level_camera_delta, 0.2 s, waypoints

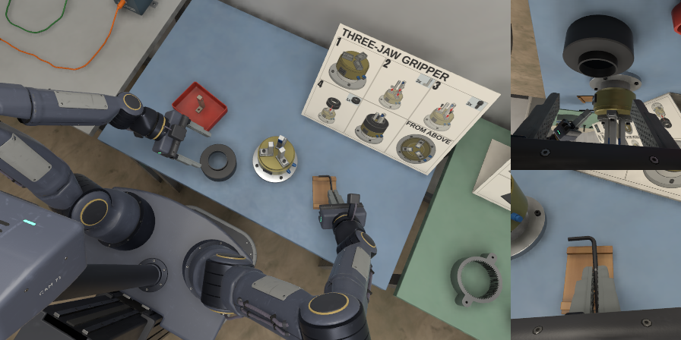R 219 982 195, -5 70 71, 100 1 6, 4. L -147 916 308, 71 67 -19, 27 -1 96, 80. Base. Camera 1915, 0 96 26, 100 0 0

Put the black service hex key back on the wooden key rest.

R501501500499500500496 L500501501500500500500 B500500500
